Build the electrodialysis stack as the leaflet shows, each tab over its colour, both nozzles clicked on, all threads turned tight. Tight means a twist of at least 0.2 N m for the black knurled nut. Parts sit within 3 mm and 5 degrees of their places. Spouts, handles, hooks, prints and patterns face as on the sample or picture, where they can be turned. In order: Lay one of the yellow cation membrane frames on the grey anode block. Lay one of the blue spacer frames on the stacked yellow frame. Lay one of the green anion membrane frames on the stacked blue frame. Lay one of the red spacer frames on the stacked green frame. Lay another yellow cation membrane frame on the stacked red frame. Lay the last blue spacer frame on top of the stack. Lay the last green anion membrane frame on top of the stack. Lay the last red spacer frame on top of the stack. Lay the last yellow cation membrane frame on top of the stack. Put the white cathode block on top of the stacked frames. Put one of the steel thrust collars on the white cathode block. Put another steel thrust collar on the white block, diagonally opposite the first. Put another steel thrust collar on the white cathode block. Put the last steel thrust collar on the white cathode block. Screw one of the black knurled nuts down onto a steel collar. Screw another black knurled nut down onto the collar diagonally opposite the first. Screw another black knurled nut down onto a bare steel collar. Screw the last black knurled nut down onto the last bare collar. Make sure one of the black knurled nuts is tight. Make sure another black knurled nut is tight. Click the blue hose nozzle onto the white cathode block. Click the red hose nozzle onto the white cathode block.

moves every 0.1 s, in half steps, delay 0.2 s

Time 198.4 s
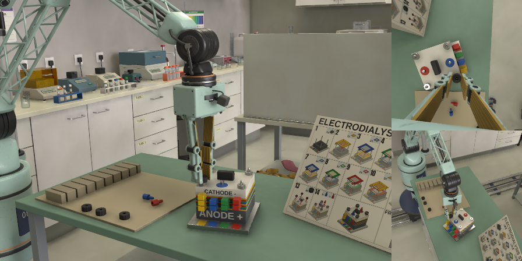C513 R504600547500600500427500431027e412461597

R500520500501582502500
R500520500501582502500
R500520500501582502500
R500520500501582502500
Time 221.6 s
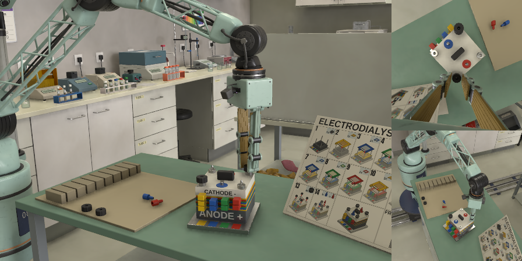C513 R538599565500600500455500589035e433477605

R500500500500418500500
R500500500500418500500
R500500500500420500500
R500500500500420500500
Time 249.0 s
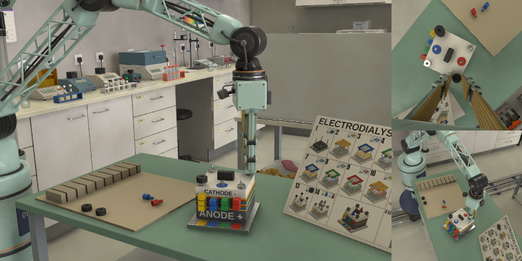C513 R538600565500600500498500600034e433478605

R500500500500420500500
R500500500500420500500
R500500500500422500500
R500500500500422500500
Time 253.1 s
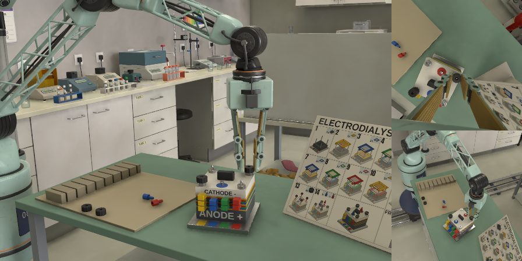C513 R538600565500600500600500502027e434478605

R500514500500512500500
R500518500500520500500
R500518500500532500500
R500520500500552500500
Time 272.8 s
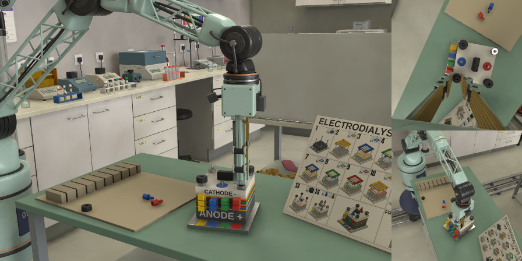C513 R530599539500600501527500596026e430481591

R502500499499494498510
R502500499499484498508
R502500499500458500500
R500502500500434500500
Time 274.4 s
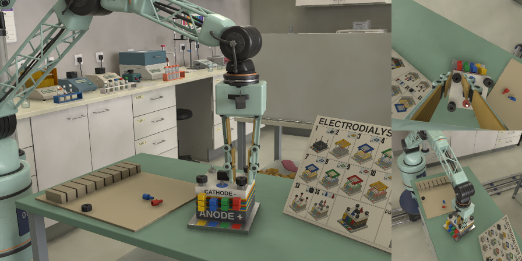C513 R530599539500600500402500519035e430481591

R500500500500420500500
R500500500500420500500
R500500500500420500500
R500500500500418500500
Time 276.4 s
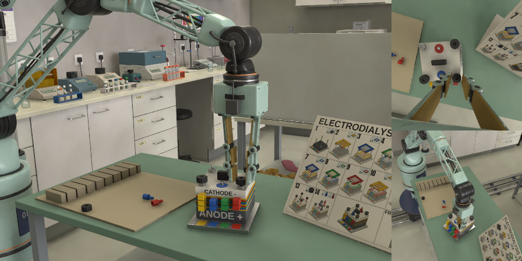C513 R530599539500600500588500453035e430480591

R500500500500418500500
R500500500500420500500
R500500500500420500500
R500500500500420500500
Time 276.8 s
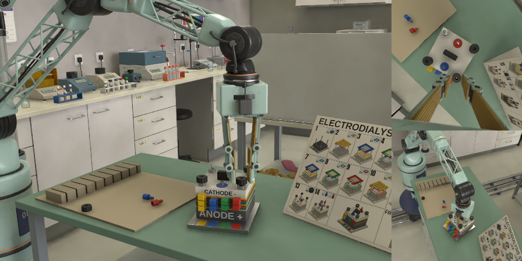C513 R530599539500600500598500517035e430481591

R498500501500420500500
R498500501500424500500
R500500500500452500500
R502500499500482500500
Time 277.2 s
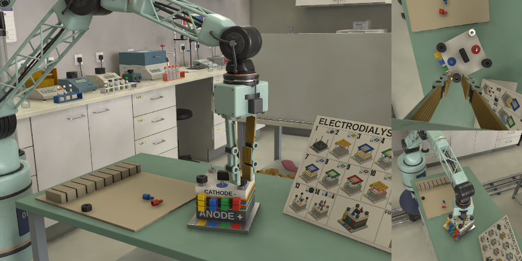C513 R530599539500600500573500568035e430480591

hold
hold
R500500500500506500489
R500500500500514500500
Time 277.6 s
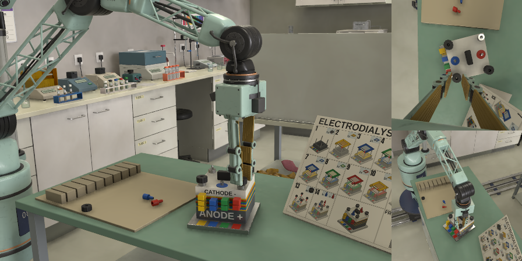C513 R530599539500600500562500578035e430481591

R500500500500540500500
R500500500500564500500
R500500500500580500500
R500500500500582500493
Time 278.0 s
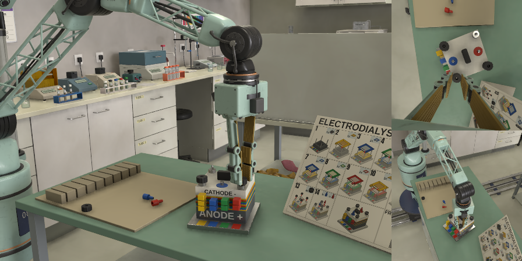C513 R530599539500600500576500565028e430481591

R500500500500582500504
R500500500500580500500
R500500500500580500500
R500500500500580500500
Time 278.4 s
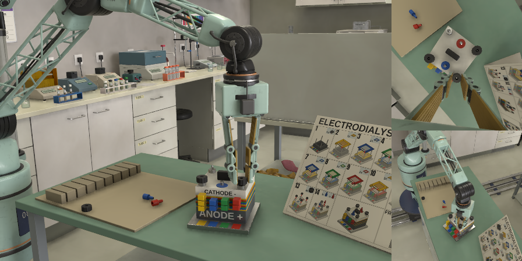C513 R530599539500600500599500512028e430481591

R500500500500582500500
R500500500500582500500
R500500500500582500500
R500500500500582500500
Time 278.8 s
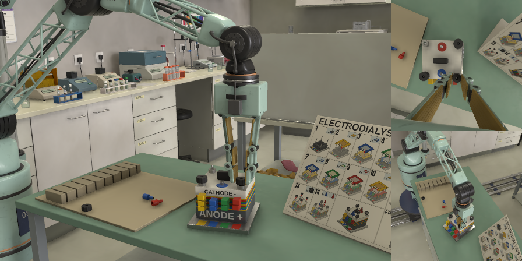C513 R530599539500600500589500455028e430481591

R500500500500580500500
R500500500500580500500
R500500500500580500500
R500500500500582500500
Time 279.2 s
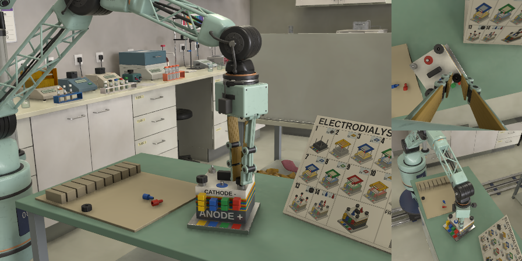C513 R530599539500600500550500413028e430480591

R500500500500582500500
R500500500500580500500
R500500500500580500500
R500500500500582500500
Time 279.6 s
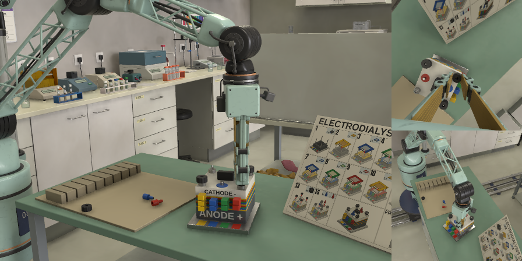C513 R530599539500600500493500400028e430480591

R500500500500582500500
R500500500500580500500
R500500500500580500500
R500500500500582500500
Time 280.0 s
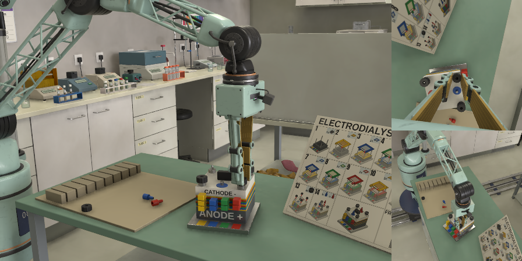C513 R530599539500600500439500421028e429480591

R500500500500582500500
R500500500500580500500
R500500500500580500500
R500500500500580500500
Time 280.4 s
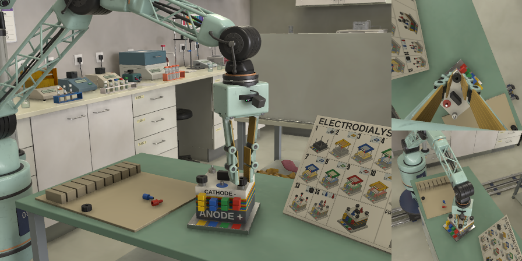C513 R530599539500600500405500467028e429480591

R500500500500582500500
R500500500500582500500
R500500500500580500500
R500500500500580500500
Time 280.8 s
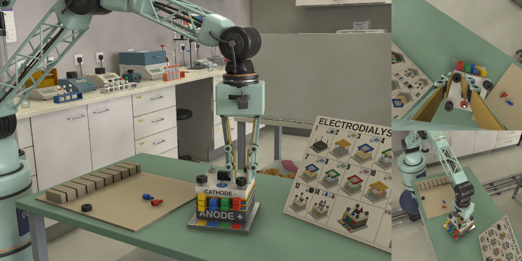C513 R530599539500600500403500525028e430480591

R500500500500582500500
R500500500500582500500
R500500500500582500500
R500500500500580500500
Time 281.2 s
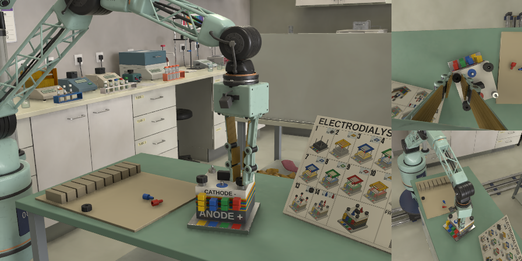C513 R530599539500600500433500574028e430480591

R500500500500580500500
R500500500500582500500
R500500500500582500500
R500500500500576500500
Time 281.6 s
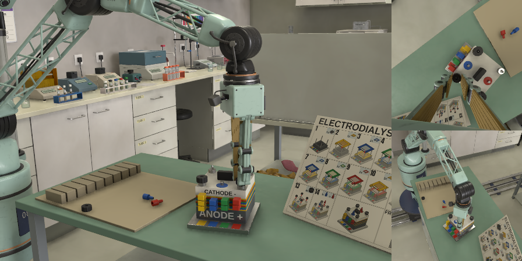C513 R530599539500600500478500597028e430480591

R500500500500548500500
R500500500500518500500
hold
hold
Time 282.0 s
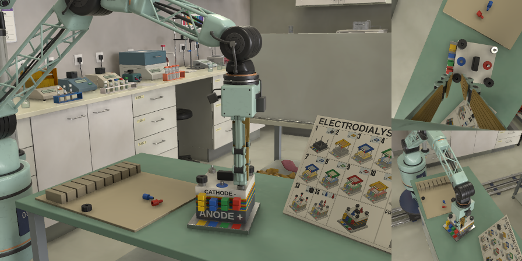C513 R530599539500600500528500596028e430481591

R500500500500494500510
R500500500500484500506
R500500500500458500500
R500500500500434500500
R500500500500422500500
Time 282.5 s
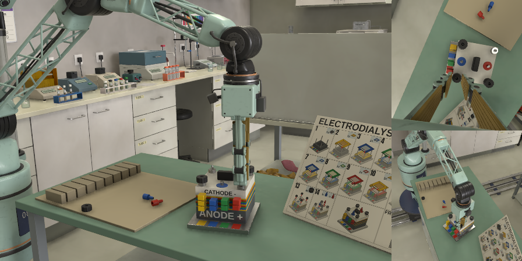C513 R530599539500600500524500597038e430481591

R500500500500420500500
R500500500500418500500
R500500500500418500500
R500500500500418500500
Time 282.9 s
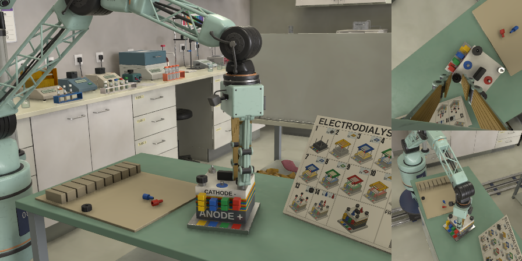C513 R530599539500600500473500596034e430480591

R500500500500420500500
R500500500500420500500
R500500500500420500500
R500500500500418500500
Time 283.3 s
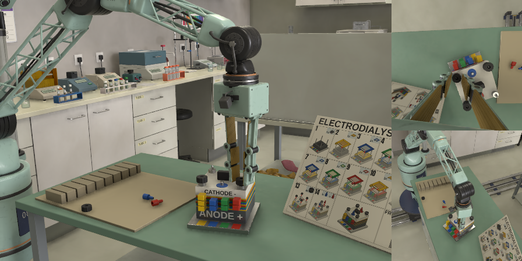C513 R530600539500600500424500565034e430480591

R500500500500418500500
R500500500500420500500
R500498500500420500500
R500498500500420500500
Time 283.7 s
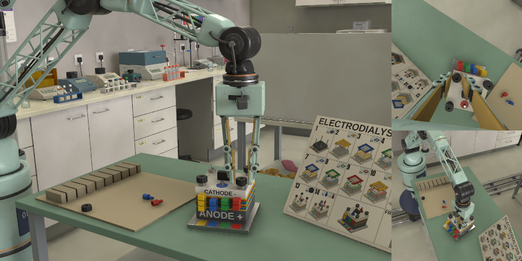C513 R530600539500600500401500512034e430480591

R500500500500418500500
R500502500500418500500
R500500500500420500500
R500500500500420500500
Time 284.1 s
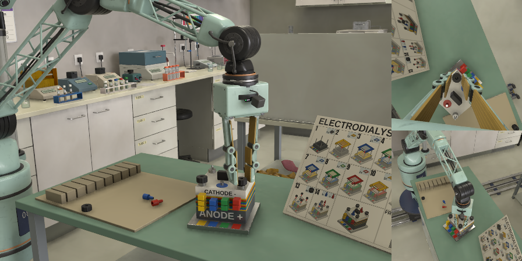C513 R530599539501600500411500455034e429480591

R500500500500418500500
R500500500500418500500
R500500500498420501500
R500500500498420501500
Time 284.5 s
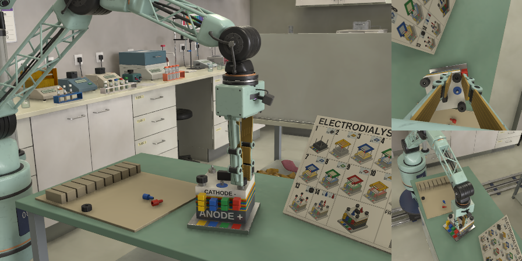C513 R530600539500600500450500413034e429480591

R500500500500420500500
R500500500500418500500
R500500500500418500500
R501500502500420500500
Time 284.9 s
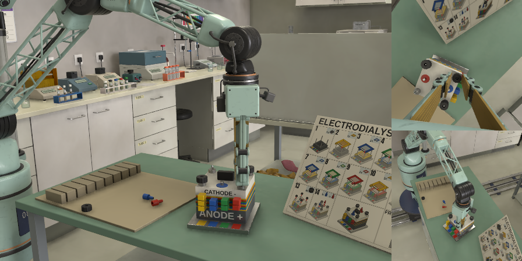C513 R530599539500600500506500400034e430480591

R500500500500420500500
R500500500500418500500
R500500500500418500500
R500500500500420500500
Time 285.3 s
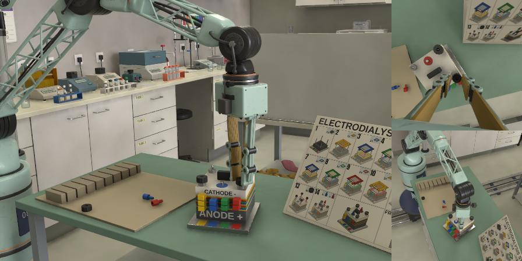C513 R530599539500600500560500420034e430480591

R500500500500420500500
R500500500500420500500
R500500500500420500500
R500500500500418500500
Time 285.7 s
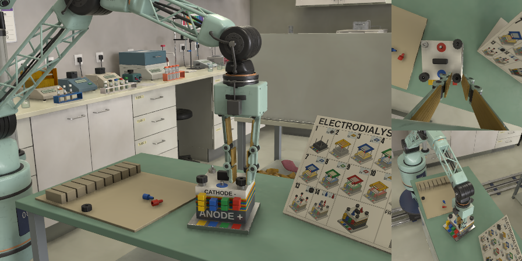C513 R530599539500600500594500467034e430480591

R500500500500418500500
R500500500500420500500
R500500500500420500500
R500500500500418500500
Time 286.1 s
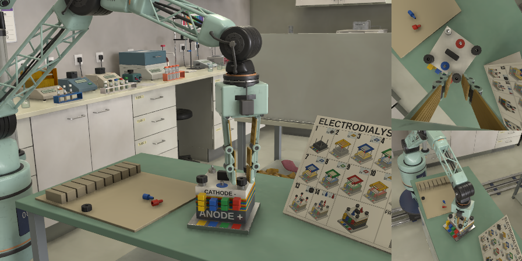C513 R530599539500600500597500525034e430481591

R500500500500424500500
R500500500500452500500
R500500500500482500500
hold
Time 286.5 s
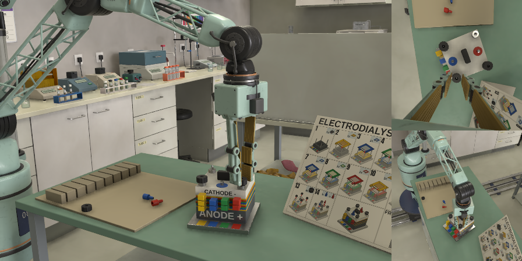C513 R530599539500600500568500573034e430481591

hold
R500500500500506500489
R500500500500514500500
R500500500500540500500
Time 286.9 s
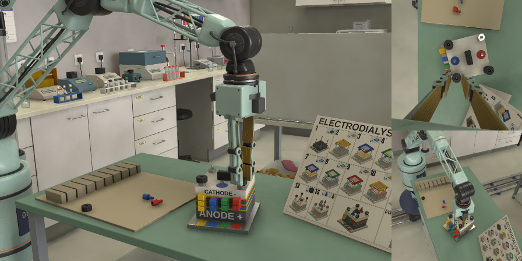C513 R530599539500600500562500579034e430481591

R500500500500566500500
R500500500500580500500
R500500500500582500495
R500500500500582500500
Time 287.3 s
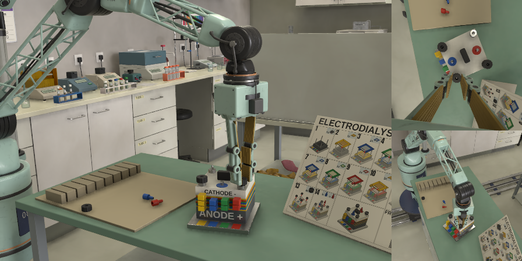C513 R530599539500600500580500560027e430481591

R500500500500580500500
R500500500500580500500
R500500500500582500500
R500500500500582500500
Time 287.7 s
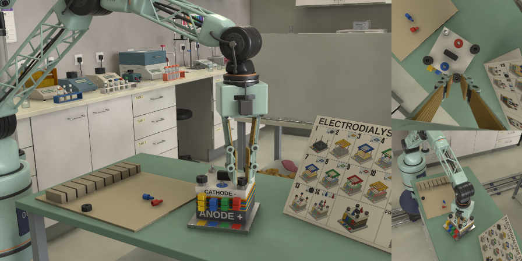C513 R530599539500600500600500505026e430481591

R500500500500580500500
R500500500500580500500
R500500500500582500500
R500500500500582500500
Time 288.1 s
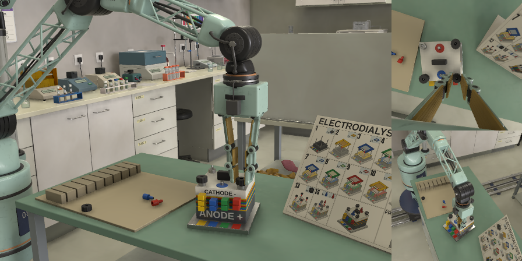C513 R530599539500600500586500449026e430480591

R500500500500580500500
R500500500500580500500
R500500500500582500500
R500500500500582500500
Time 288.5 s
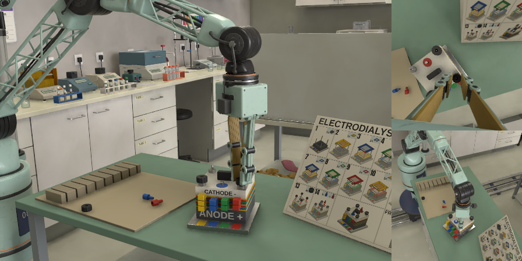C513 R530600539500600500544500410026e430480591

R500500500500582500500
R500500500500580500500
R500500500500580500500
R500500500500580500500
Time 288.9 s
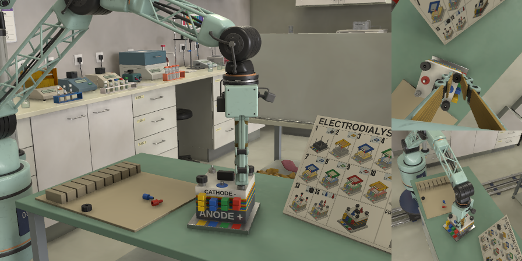C513 R530600539500600500494500400026e430480591

R500500500500582500500
R500500500500582500500
R500500500500582500500
R500500500500582500500
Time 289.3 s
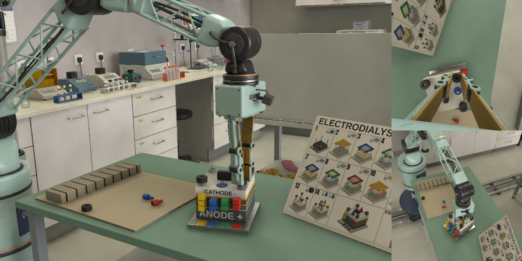C513 R530600539500600500434500425026e430480591

R500500500500580500500
R500500500502580499500
R500500500502582499500
R500500500500582500500
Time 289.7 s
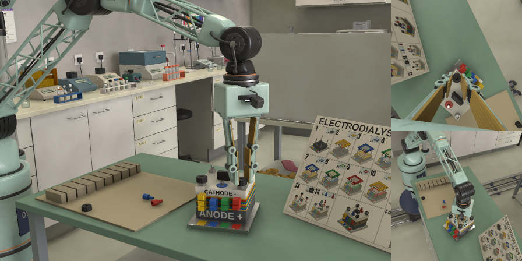C513 R530600539500600499405500467026e430480591

R501500502500580500500
R501500502500580500500
R500500500500582500500
R500500500500582500500
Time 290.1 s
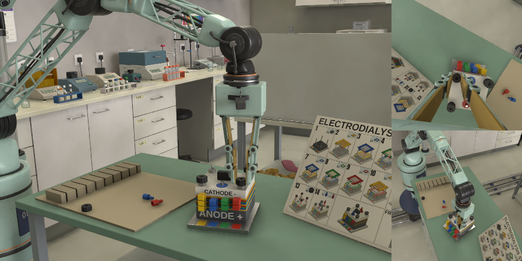C513 R530600539500600500403500525026e430481591

R500500500500582500500
R501500502500580500500
R501500502500580500500
R501500502500582500500
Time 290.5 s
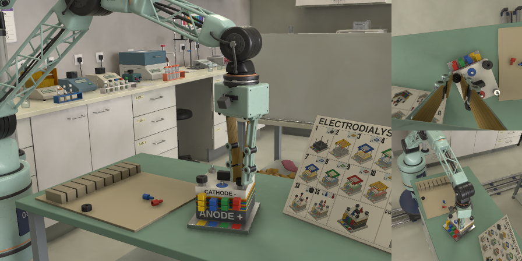C513 R530600539500600500439500579026e430481591

R500500500500582500500
R500500500500580500500
R500500500500574500500
R501500502498548501500
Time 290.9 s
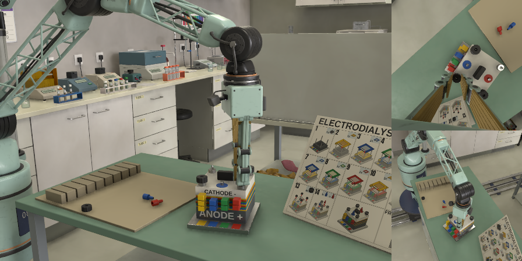C513 R530600539500600500493500600026e430481591

R501500502498520501500
hold
R500500500
R500500500500498500510
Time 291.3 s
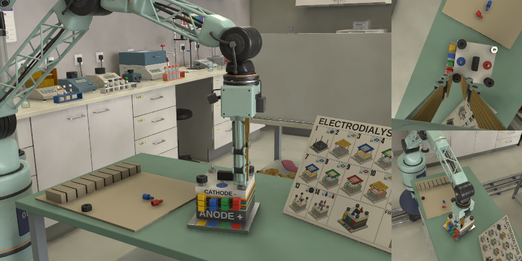C513 R530600539500600500529500596026e430481591

R500500500500492500508
R500500500500484500500
R500500500500460500500
R500500500500434500500
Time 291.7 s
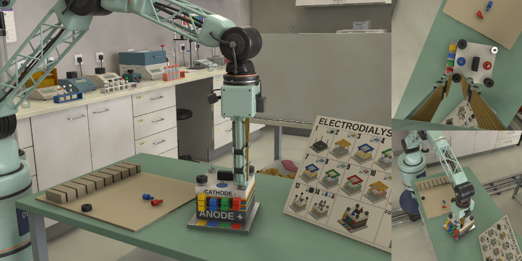C513 R530600539500600500526500597035e430481591

R500500500500420500500
R500500500500418500500
R500500500500418500500
R500500500500418500500
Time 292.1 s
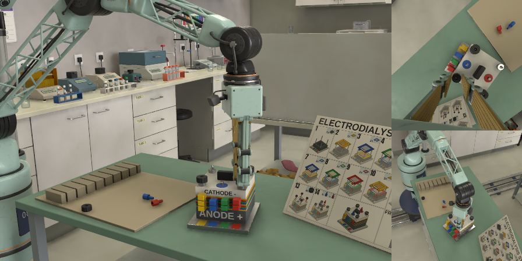C513 R530600539500600500480500598035e430481591

R500500500500420500500
R500500500500420500500
R500500500500418500500
R500500500500418500500
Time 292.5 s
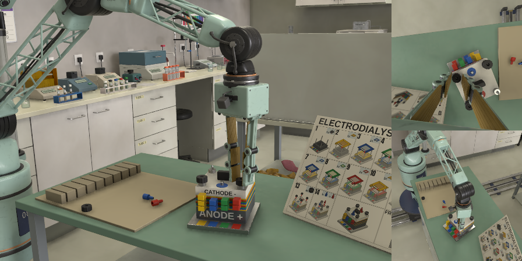C513 R530600539500600500429500571035e430481591

R500500500500420500500
R500500500500420500500
R500500500500420500500
R500500500500418500500
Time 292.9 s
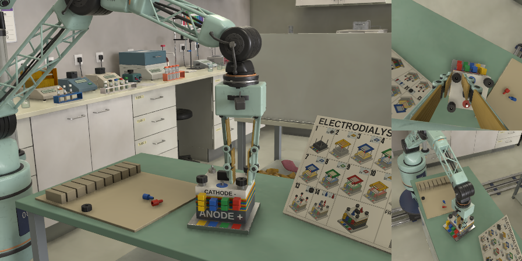C513 R530600539500600500402500519035e430480591

R500500500500418500500
R500500500500420500500
R502500499500420500500
R502500499500420500500
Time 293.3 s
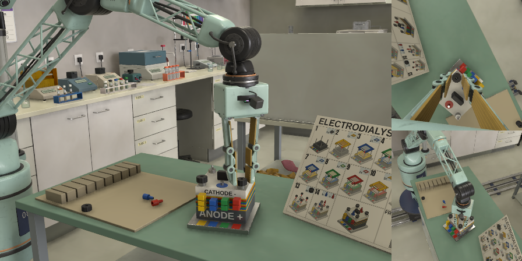C513 R530600539500600500405500468035e430480591

R500500500500418500500
R498500501500418500500
R500498500500418500500
R500500500500420500500
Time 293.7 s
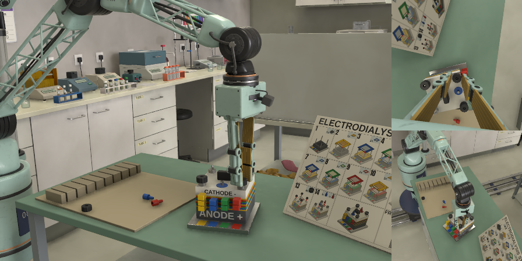C513 R530600539500600500438500421035e430480591

R500500500500420500500
R500500500500420500500
R500500500500418500500
R500500500500418500500
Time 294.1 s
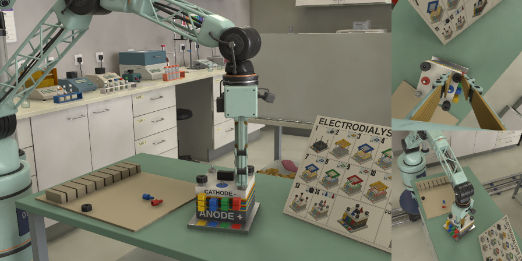C513 R530600539500600500499500400035e430480591

R500500500500420500500
R500500500500420500500
R500500500500418500500
R500500500500418500500
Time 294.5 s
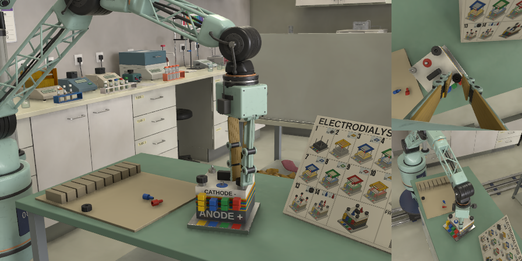C513 R530600539500600500554500416035e430480591

R500500500500420500500
R500500500500420500500
R500500500500420500500
R500500500500418500500
